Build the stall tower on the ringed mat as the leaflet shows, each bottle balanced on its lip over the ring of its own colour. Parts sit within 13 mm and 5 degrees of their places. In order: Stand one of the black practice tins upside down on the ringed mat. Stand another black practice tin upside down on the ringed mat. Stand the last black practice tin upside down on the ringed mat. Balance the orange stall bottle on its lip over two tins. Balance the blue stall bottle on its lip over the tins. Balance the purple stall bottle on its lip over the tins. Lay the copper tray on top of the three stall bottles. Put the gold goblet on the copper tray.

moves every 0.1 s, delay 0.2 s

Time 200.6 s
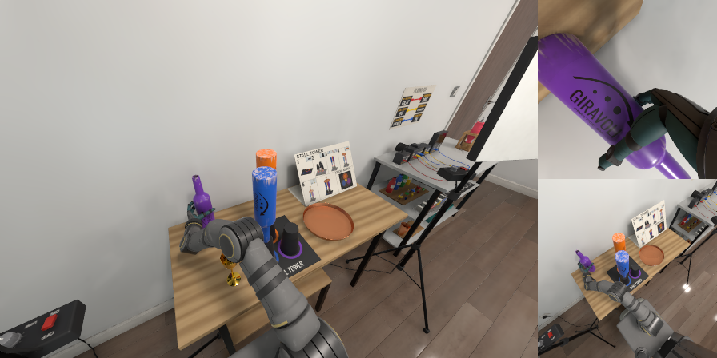C534 R432643403541500591409500541080t513486602i518591603m504591605e489591318

Rt500503501i500495500m500495500
Rm500494500
Rt500503500i500496499m500495500
Rt500505500i500495500m500495500
Rt499500500i500494500m500495500
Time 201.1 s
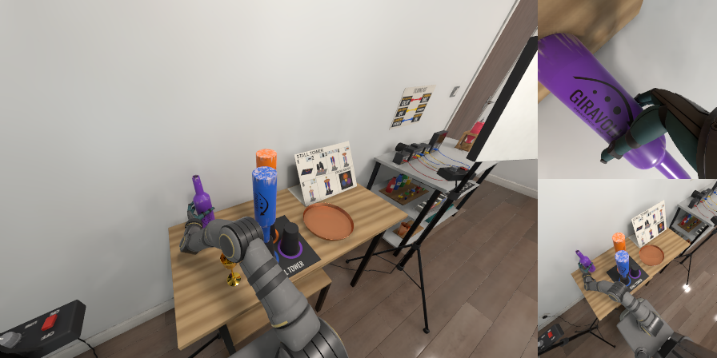C534 R432643403541500591409500541077t513493604i518582605m504583605e489591318

Rt500498500i500493500m500495500
Rt500508501i500495501m500498500
Rt501529501i499486501m500494500
Rt502544496i499476498m500488499
Rt503543493i499470496m500484498
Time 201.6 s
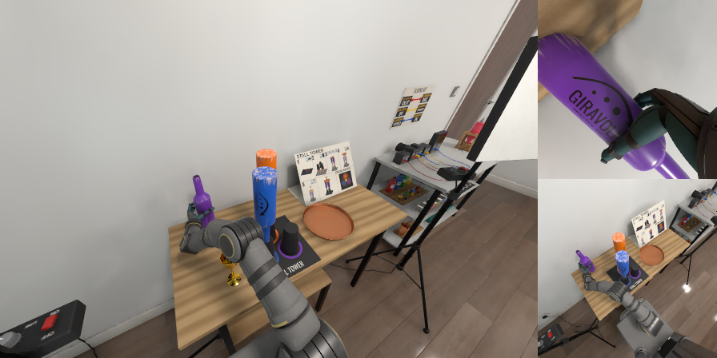C534 R432643403541500591409500541071t513494604i518577605m504577605e489591318

R500495500i499469496m500483498
R500488500
R500480500500500501500t502541493
R501472500
R501470500
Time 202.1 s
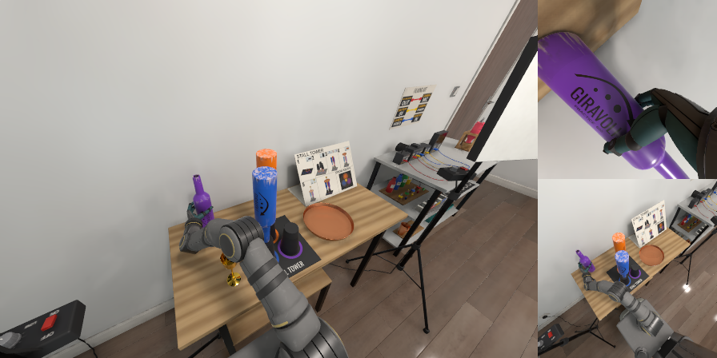C534 R432641403541500591409500541063t515501605i517577605m503577605e490590318

R502471500
R501478500
R501486500t498541493i500470496
hold
hold
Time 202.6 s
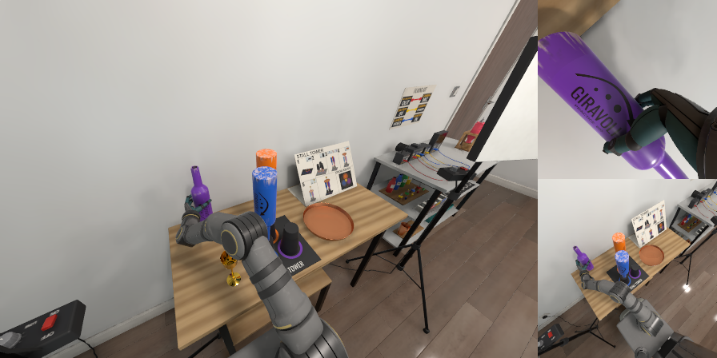C534 R432631403541500591409500541063t515501605i517577605m503577605e492584316

hold
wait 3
R502498500
hold
hold
hold
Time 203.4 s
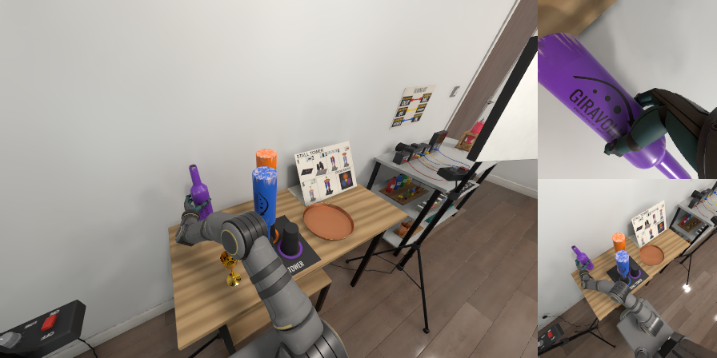C534 R432630403541500591409500541063t513501605i519576605m504577605e492583315

hold
R501484499
R503469499499499502500
R506450497499499505500
R511440496498498508500e524467485
R516432493497498512500e530462480
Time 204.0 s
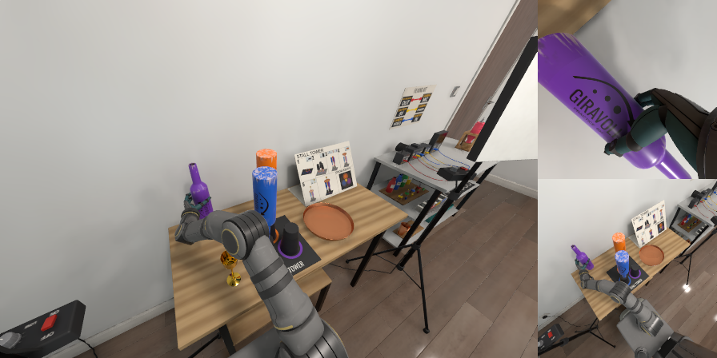C534 R432627402541501591409500541063t513501605i519576605m504577605e493581314

R522428491495497517500
R527426488494497521500
R531427486492496525500
R536429485491495528500
R539431484490495530500
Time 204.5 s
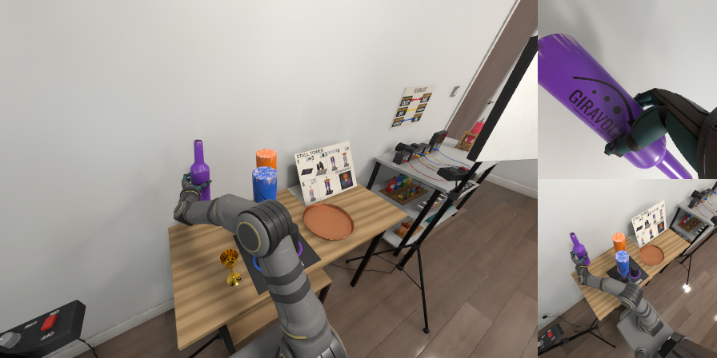C534 R438600400536513592409484538063t512501605i519576605m504577605e506565305

R543433483489495532500
R545436483487495533500t503541494
R548441483486496534500
R550447483485496534500
R550454485486497533500
